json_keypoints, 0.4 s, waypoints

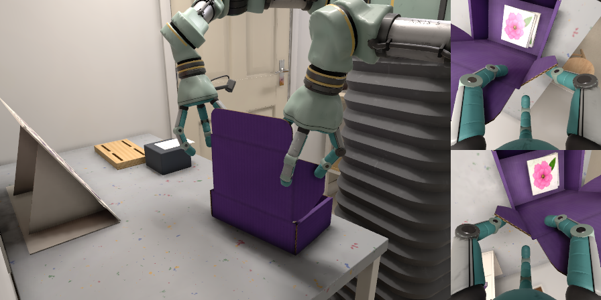R 572 -140 187, -9 24 -97, 44 88 18, 72, tips 0 -44 147, 38 22 146, -38 22 147. L 501 69 187, 9 -25 -96, -88 42 -19, 71, tips 0 45 146, 37 -21 147, -37 -22 147. Base. Camera 866 495 416, -44 -83 -33, -88 48 -3
{"right": {"points": [581.9, -169.0, 302.6, 551.5, -179.9, 178.2, 591.8, -99.2, 195.1], "thumb": [0.0, -44.4, 146.7], "index": [37.6, 21.9, 146.0], "middle": [-37.9, 21.7, 146.5]}, "left": {"points": [490.7, 99.7, 302.5, 461.1, 88.7, 178.0, 541.9, 50.0, 195.7], "thumb": [0.0, 44.6, 146.0], "index": [37.4, -20.8, 146.6], "middle": [-37.5, -22.1, 146.8]}, "base": [0.0, 0.0, 0.000]}

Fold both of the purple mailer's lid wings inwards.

{"right": {"points": [555.7, -165.2, 307.6, 529.7, -167.0, 181.8, 556.4, -83.4, 208.5], "thumb": [0.0, -44.2, 146.6], "index": [37.6, 22.6, 146.1], "middle": [-37.6, 22.5, 146.5]}, "left": {"points": [471.9, 80.8, 306.7, 450.8, 65.2, 181.0, 523.1, 15.8, 208.5], "thumb": [0.0, 43.6, 147.0], "index": [37.0, -23.4, 146.6], "middle": [-37.7, -22.3, 146.8]}, "base": [-0.1, -0.2, 0.000]}
